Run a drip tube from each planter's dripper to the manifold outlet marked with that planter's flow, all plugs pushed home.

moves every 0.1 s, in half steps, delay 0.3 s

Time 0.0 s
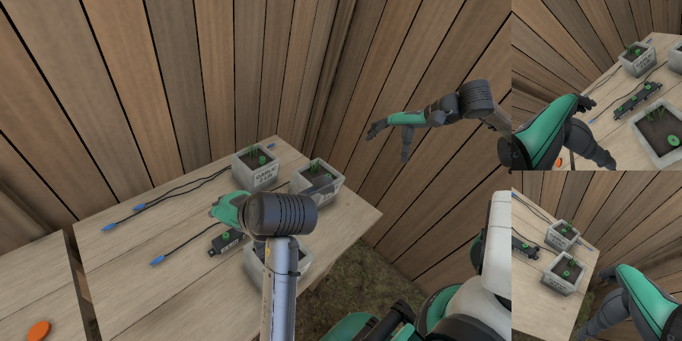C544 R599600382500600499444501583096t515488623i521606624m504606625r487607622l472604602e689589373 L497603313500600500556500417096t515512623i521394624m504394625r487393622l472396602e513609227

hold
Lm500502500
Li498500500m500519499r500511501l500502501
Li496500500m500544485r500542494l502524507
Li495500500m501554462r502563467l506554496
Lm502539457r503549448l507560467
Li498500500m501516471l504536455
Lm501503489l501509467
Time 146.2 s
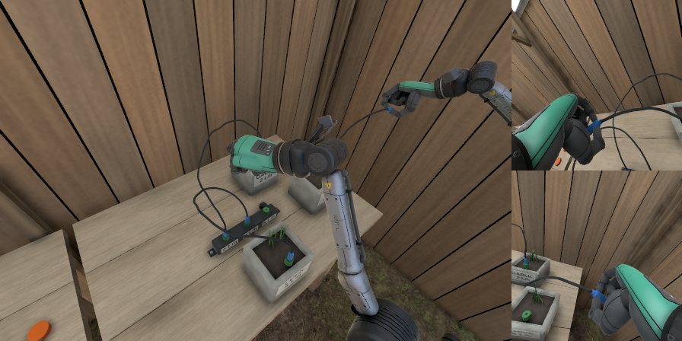C544 R606590412460592501463482591001t518535605i519557607m507545563r490543556l478542550e702591355 L496591349470589535586541469002t517465606i518441606m507455563r490457555l478458551e558620269

R474524477489506524500 L515540522530478496500e498538492
R472524476490506522500t504518492i505480484 L516542520530478496500e500536491
R472524476490506522500 L517542519529480498500e503534490
R474524477489504524500 L519544520529480498500e502530492
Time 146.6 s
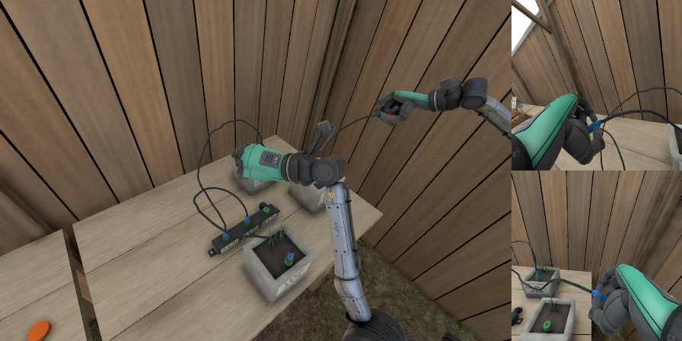C544 R599594407444583497470483594001t518535605i519557607m507545563r490543556l478542550e706596356 L499598355465580549590543493002t517465606i518441606m507455563r490457555l478458551e558628267

R476526478489504524500 L520546518530478499500e506528494
R474528477490506522500t502519490i505481485 L520548518531478497500e512530502
R474526477490506522500 L520546518530478496500
R474530477490506522500 L518550517529478498500
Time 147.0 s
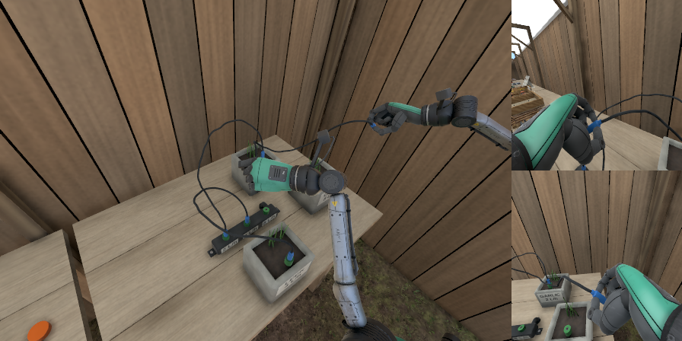C544 R592600401429570494477486596002t519534607i519557607m507545563r490543556l478542550e708601357 L503609361457567561590540520002t517465606i518441606m507455563r490457555l478458551e559635266

R474526477492506523500 L519546520529478498500
R472526476492506523500 L519548520530478496500
R472526476489506524500 L520548518530478496500
R472528476489504524500 L520550518529478498500
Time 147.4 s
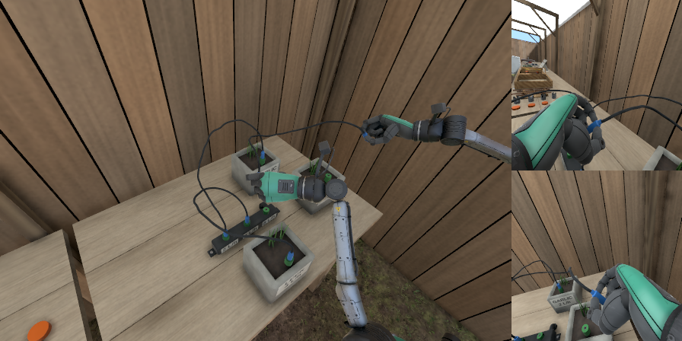C544 R585606396418557493484489598002t520534607i519557607m507545563r490543556l478542550e709605358 L506619365448554566585530542002t517465606i518441606m507455563r490457555l478458551e564642268

R472528476489504524500 L521548521530478499500
R470532476489506524500 L522552521530478499500e532496525
R469536478490506522500 L522556521529480498500e525484525
R467544486491506520500 L519564520526482498500e523480524
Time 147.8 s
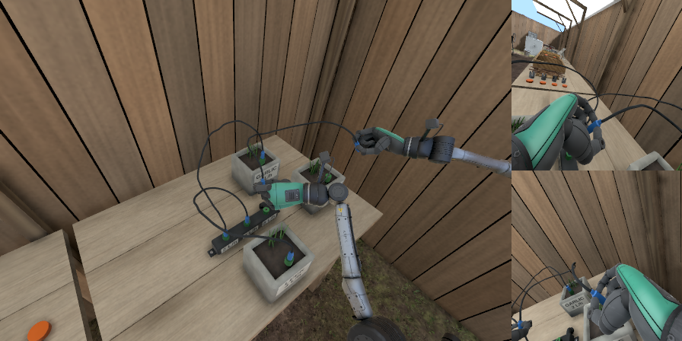C544 R579611391409541493490494599002t520534607i519557607m507545563r490543556l478542550e707612359 L510630369438540568577516561002t517465606i518441606m507455563r490457555l478458551e572644273

R465552497492504518500 L516568516522484498500t501491496i502509494e526478523
R469558510496502511500 L510566508513490498500t501492497i502508495e519488515
R477554521t501520489 L503556504t501490496i502510494e509498505
R487548516 L500548500501500498500t501491496i502509494e504500502
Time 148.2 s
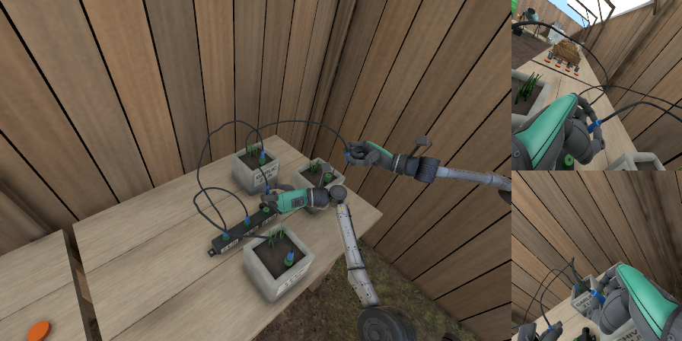C544 R572619388404528494494499600002t520534607i519557607m507545563r490543556l478542550e702621359 L514641373430529565569504572002t517465606i518441606m507455563r490457555l478458551e578641278

R493538505e490548492 L501538498t501493497i502508495e504500502
R498518504499502502500e493544492 L501520498t501492496i502509494e502498501
R503508504e498522495 Lt500493497i501508495
L500498500
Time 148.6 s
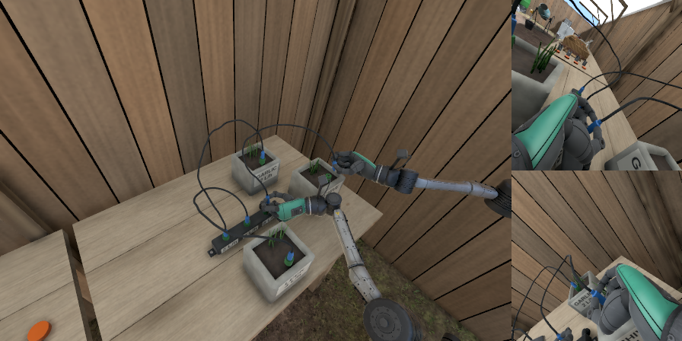C544 R568631391403525494494500600002t519534607i519557607m507545563r490543556l478542550e698629358 L514654374428527564567500575002t518465606i519441606m507455563r490457555l478458551e579640280

R501498498
hold
hold
hold
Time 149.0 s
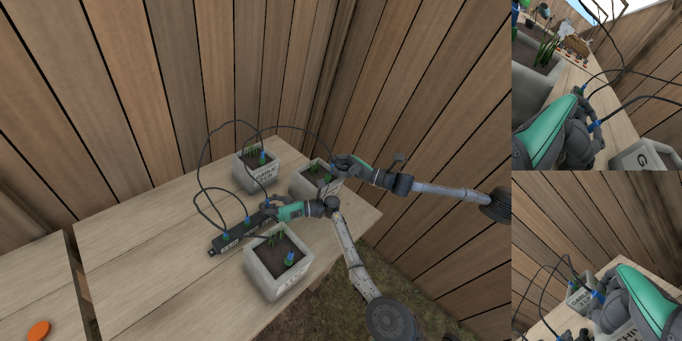C544 R568632392403524495495500600002t519534607i519557607m507545563r490543556l478542550e698632357 L514655374428527564567500574002t518465606i519441606m507455563r490457555l478458551e580640280

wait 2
R495504504e494512499 L497504501504500502500
R491512511503500499500t500520488e487526495 L495508502504502505500
R491518511e485538490 L495510502503502504500
R496512507500500500500e489540487 L496506500
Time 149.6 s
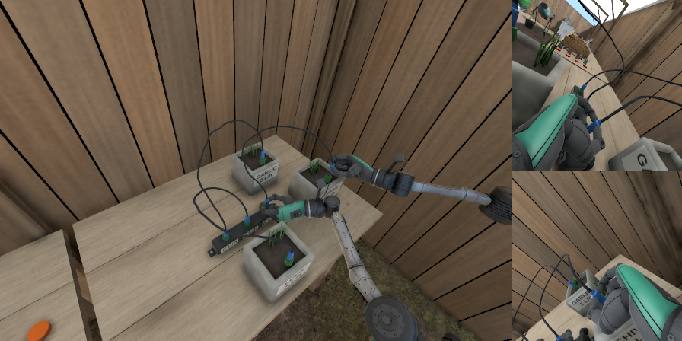C544 R568632392403524495495500600002t519534607i519557607m507545563r490543556l478542550e698633357 L514655374428527564567500574002t517465606i519441606m507455563r490457555l478458551e580640280

R501508503e494528490 L500504500
hold
hold
hold
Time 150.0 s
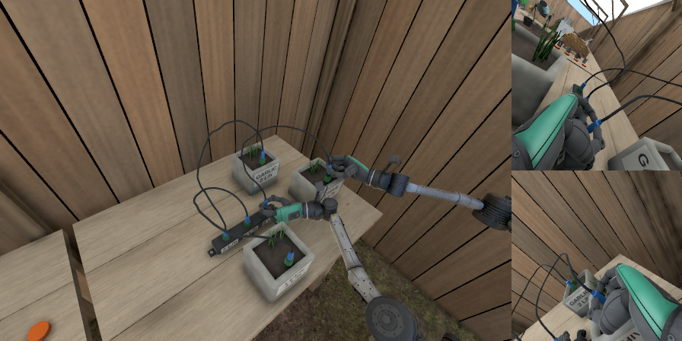C544 R566635394403525495495500600002t518534607i519557607m507545563r490543556l478542550e695640355 L513657374428524565567500574002t517465606i519441606m507455563r490457555l478458551e580640280

hold
hold
hold
hold
R499500497e497510496
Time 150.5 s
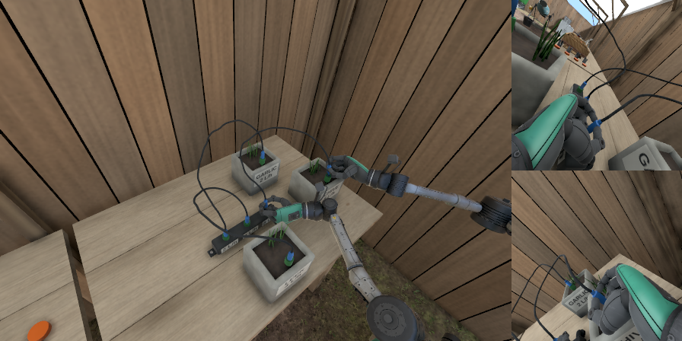C544 R566635394403525495495500600001t518534607i519557607m507545563r490543556l478542550e695640355 L513657374428524565567500574002t517465606i519441606m507455563r490457555l478458551e581640280

R498500495e495518493
Re495520493 L501502498
R499502497e493522492 L501504498
R498508499e492532486 L500506500e511506504
R502508501501500498500e491532484 L500506500498500499500
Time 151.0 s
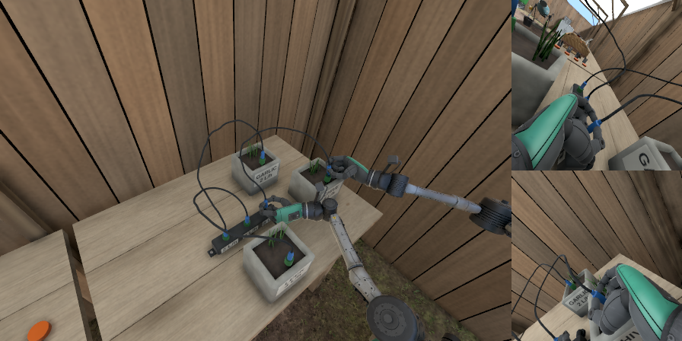C544 R566635393403525495495500600001t518534607i519557607m507545563r490543556l478542550e694643354 L513657374428524565567500574002t517465606i519441606m507455563r490457555l478458551e581640280

R506506501500500488500e496508495 L505506496491500491500
R510504499501500478500 L506502494485498482500
R510506499501500473500 L506504494482498479500e490486501
R510508499500500475500 L506506497485500482500e489482503
